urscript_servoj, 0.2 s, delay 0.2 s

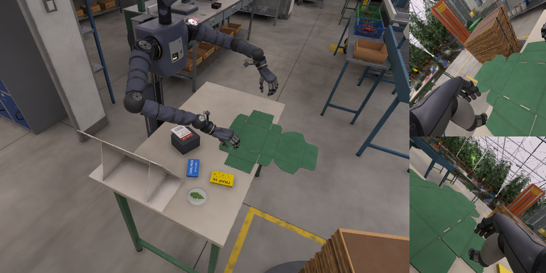R joints 64 58 -93 96 5 -21 77, 627 -246 873, 38 14 -92, 86 31 40, 37, tips 15 22 124, 21 73 125, 4 74 125, -13 75 122, -28 77 109. L joints 67 38 -63 92 52 -63 26, 655 137 1006, 13 -1 -99, -90 41 -12, 40, tips 15 -19 124, 21 -75 125, 4 -74 125, -13 -75 122, -28 -77 109. Torso joints 721. Base. Camera 912 -1082 1721, -35 65 -68, 86 50 4
servoj([1.1180, 1.0064, -1.6197, 1.6689, 0.0900, -0.3614, 1.3478]) # right
rq_move(158) # right
set_thumb([0.015, 0.022, 0.124]) # right
set_index([0.021, 0.073, 0.125]) # right
set_middle([0.004, 0.074, 0.125]) # right
set_ring([-0.013, 0.075, 0.122]) # right
set_little([-0.028, 0.077, 0.109]) # right
servoj([1.1767, 0.6550, -1.1008, 1.6105, 0.9025, -1.1062, 0.4556]) # left
rq_move(148) # left
set_thumb([0.015, -0.019, 0.124]) # left
set_index([0.021, -0.075, 0.125]) # left
set_middle([0.004, -0.074, 0.125]) # left
set_ring([-0.013, -0.075, 0.122]) # left
set_little([-0.028, -0.077, 0.109]) # left
set_torso([0.721])
set_base([0.000, 0.000, 0.0000])

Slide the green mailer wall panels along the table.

servoj([1.1092, 1.0049, -1.6100, 1.6661, 0.0796, -0.3617, 1.3538]) # right
rq_move(151) # right
set_thumb([0.015, 0.020, 0.124]) # right
set_index([0.021, 0.074, 0.125]) # right
set_ring([-0.013, 0.074, 0.122]) # right
servoj([1.0686, 0.5564, -1.1006, 1.3582, 0.6202, -0.8023, 0.5928]) # left
set_index([0.021, -0.074, 0.125]) # left
set_torso([0.722])
